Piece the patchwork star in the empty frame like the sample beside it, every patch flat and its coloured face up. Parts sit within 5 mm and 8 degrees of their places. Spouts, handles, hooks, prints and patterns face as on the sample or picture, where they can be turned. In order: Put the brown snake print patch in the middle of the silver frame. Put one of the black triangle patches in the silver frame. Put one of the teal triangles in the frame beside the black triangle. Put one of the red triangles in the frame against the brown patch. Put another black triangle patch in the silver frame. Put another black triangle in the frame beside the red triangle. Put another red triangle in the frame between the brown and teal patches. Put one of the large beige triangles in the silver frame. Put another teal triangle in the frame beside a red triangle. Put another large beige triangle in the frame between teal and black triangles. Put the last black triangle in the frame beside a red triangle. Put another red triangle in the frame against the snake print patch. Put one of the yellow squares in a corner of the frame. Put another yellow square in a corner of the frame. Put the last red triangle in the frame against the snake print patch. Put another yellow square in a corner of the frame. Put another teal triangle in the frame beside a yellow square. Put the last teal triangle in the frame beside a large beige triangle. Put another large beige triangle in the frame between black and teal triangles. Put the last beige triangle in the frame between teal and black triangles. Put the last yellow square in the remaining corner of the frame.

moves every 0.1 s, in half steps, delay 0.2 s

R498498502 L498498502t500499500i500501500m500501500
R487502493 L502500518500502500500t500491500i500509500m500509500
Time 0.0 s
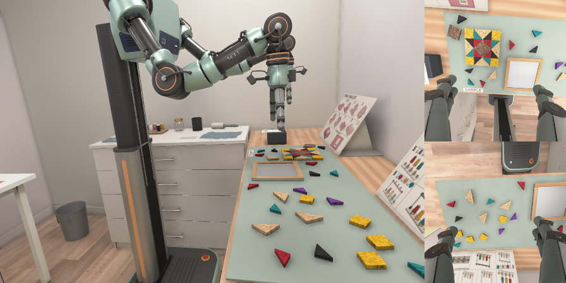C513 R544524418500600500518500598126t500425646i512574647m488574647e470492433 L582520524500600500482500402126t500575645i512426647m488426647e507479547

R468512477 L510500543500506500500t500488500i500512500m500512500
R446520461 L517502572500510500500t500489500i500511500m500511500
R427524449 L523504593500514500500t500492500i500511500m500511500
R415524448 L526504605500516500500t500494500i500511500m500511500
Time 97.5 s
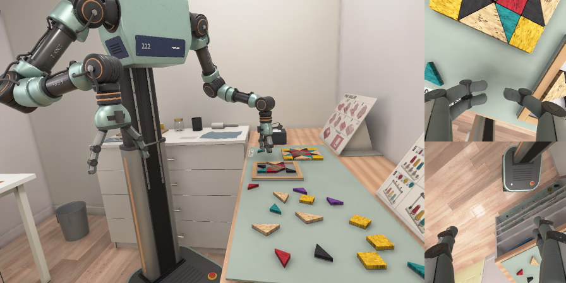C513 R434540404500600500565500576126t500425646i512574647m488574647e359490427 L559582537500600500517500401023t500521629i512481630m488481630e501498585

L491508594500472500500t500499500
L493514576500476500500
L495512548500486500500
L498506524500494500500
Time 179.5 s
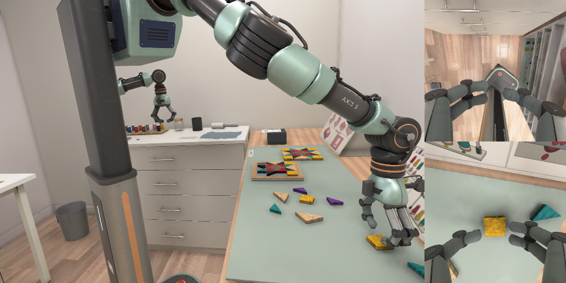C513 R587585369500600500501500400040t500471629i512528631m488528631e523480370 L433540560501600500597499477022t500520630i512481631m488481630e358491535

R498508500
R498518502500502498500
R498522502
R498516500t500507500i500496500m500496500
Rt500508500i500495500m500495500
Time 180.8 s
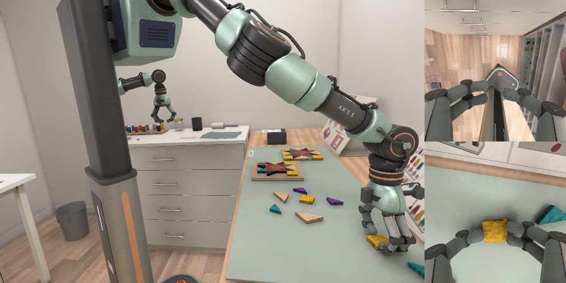C513 R587589369500600500501500400032t500475629i512524630m488524630e523483374 L433540560501600500597499477022t500520630i512481631m488481630e358491535

R498486500500494500500t500504499i500497499m500497499
R498480502500488500500i500496499m500496499
R495476506500480500500t500505498
R493474513500472500500
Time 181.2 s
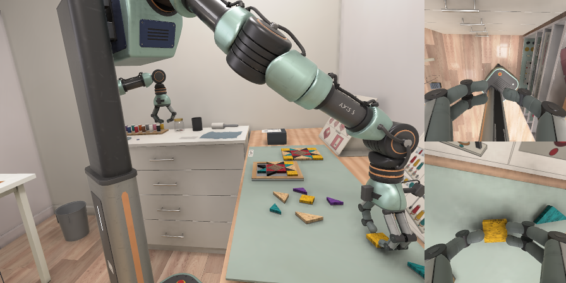C513 R587588369500600500503500400032t500475629i512524630m488524630e523482372 L433540560501600500597499477022t500520630i512481631m488481630e358491535

R485474531500470500500
R477476548500468500500
R469482567500468500500
R464490583502470500500
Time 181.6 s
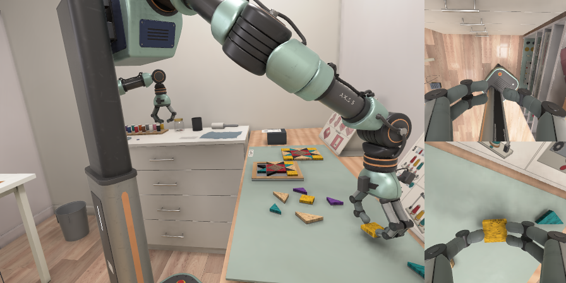C513 R586583372500600500520500402032t500475629i512524630m488524630e521478367 L433540560501600500597499477022t500520630i512481631m488481630e358491535

R459496592502472500500
R454498602500470502500
R454498604500470500500
R456498604502470500500
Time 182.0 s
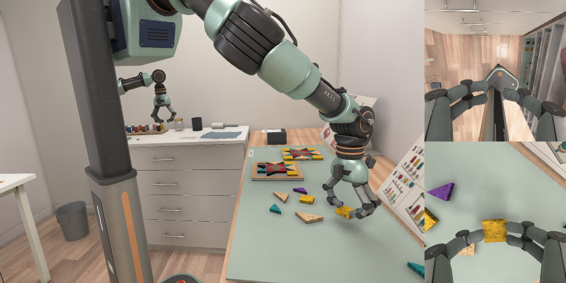C513 R577581391500600500544500410032t500475629i512524630m488524630e517478364 L433540560501600500597499477022t500520630i512481631m488481630e358491535

R454500606502468500500
R456498604500470500500
R454498606500470500500
R454498606500470500500
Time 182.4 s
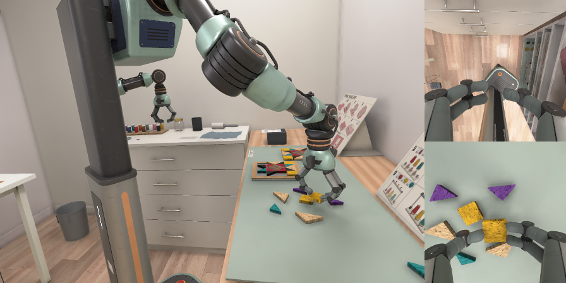C513 R568581413500600500563500422032t500475629i512524630m488524630e511487369 L433540560501600500597499477022t500520630i512481631m488481630e358491535

R454500606500468502500
R456498604500470502500
R456498604500470500500
R454498604500470500500
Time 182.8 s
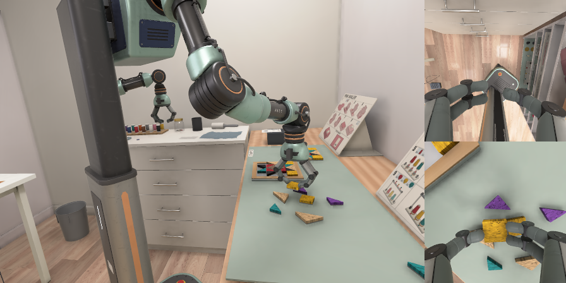C513 R559581435500600500579500438032t500475629i512524630m488524630e502500383 L433540560501600500597499477022t500520630i512481631m488481630e358491535

R452500604502468500500
R454500602502470500500
R459500592500470500500
R464500585500470500500
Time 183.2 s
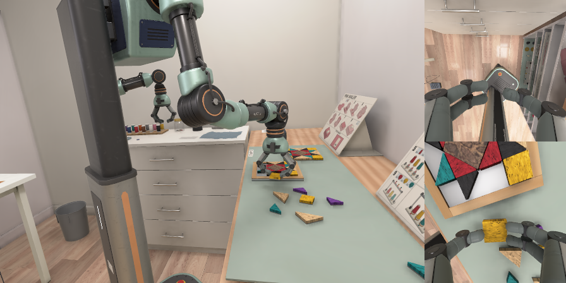C513 R549581457500600500590500457032t500475629i512524630m488524630e492509403 L433540560501600500597499477022t500520630i512481631m488481630e358491535

R472502566500472500500
R477504546500478500500
R487504527500486500500
R493504513502492500500
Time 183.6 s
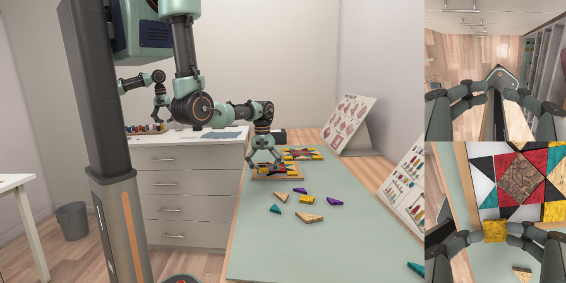C513 R542582474500600500597500477032t500475629i512524630m488524630e484511421 L433540560501600500597499477022t500520630i512481631m488481630e358491535

R498502504
hold
hold
hold
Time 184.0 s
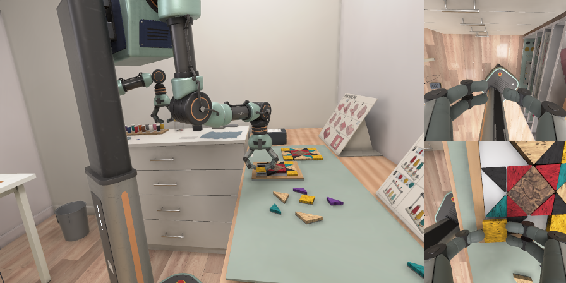C513 R541583477500600500598500482032t500475629i512524630m488524630e483511425 L433540560501600500597499477022t500520630i512481631m488481630e358491535

hold
R500500496
hold
hold
R498498496
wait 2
R500500498
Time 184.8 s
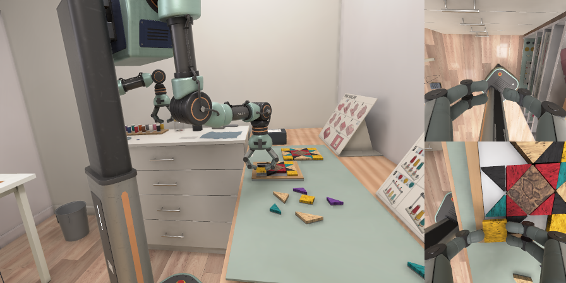C513 R541583477500600500598500481032t500475629i512524630m488524630e483511424 L433540560501600500597499477022t500520630i512481631m488481630e358491535

R500504498498502498500
R500506498
R500508498500500500500
R502508500
R502508500
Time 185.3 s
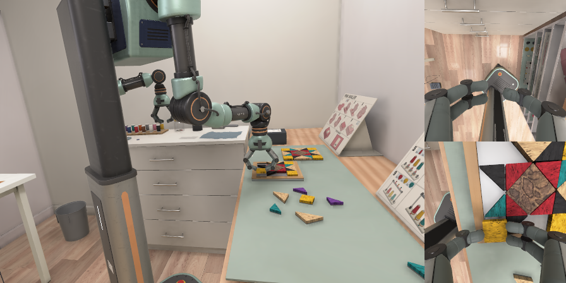C513 R541584477501600499598499481032t500475629i512524630m488524630e483511425 L433540560501600500597499477022t500520630i512481631m488481630e358491535

hold
R498502498t500504498m500497499
Rt500501500i500499500m500499500
R500498498t500499500i500501500m500501500
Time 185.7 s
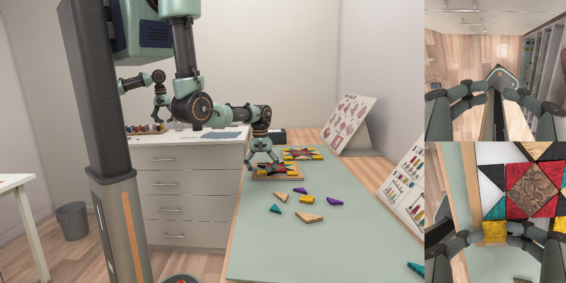C513 R542585477500600500598500481032t500475629i512524630m488524630e484511425 L433540560501600500597499477022t500520630i512481631m488481630e358491535

R500496498t500498500i500502500m500502500
Rt500496500i500504500m500504500
hold
hold
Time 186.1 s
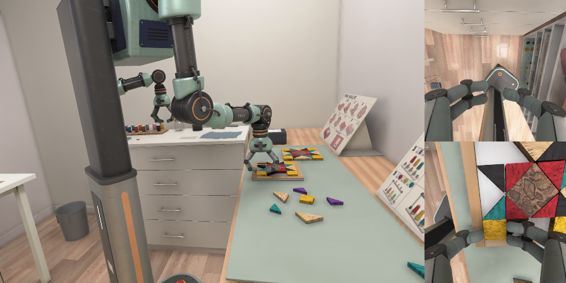C513 R542585477500600500598500481033t500474629i512524631m488524630e484511425 L433540560501600500597499477022t500520630i512481631m488481630e358491535

R498488498
R498478498t500507500i500496500m500496500
R498474498500492500500i500495500m500495500
R500476498500484500500i500495500m500495500
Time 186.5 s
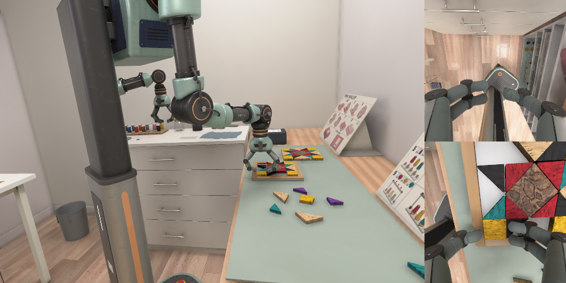C513 R542585477500600500598500481039t500471629i512528631m488528631e484511425 L433540560501600500597499477022t500520630i512481631m488481630e358491535

R500476498500480500500i500495500m500495500
R500478498500482500500
R498486498t500501500
Rt500499499
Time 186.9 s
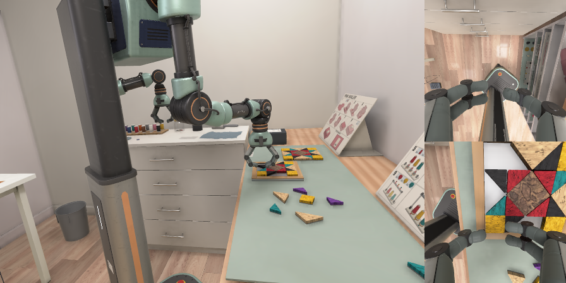C513 R542580477500600500600500490027t500478630i512522631m488522631e483511425 L433540560501600500597499477022t500520630i512481631m488481630e358491535

Rt500501500
R500498498t500500499i500498500m500498500
Rt500501500i500500501m500500501 B499500501
Ri500501500m500501500 B495495510
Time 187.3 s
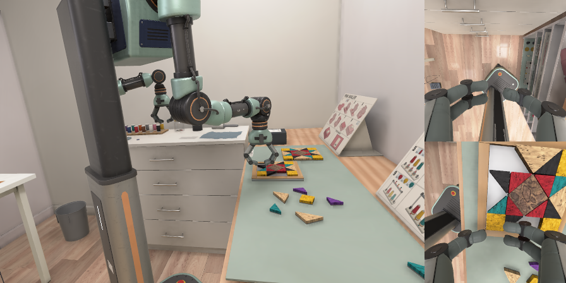C513 R542578477500600500600500494024t500478629i512520630m488520630e482511425 L433540560501600500597499477022t500520630i512481631m488481630e358491535

Ri500501500m500501500 B488488527
B480479545
B474473557
B472470562
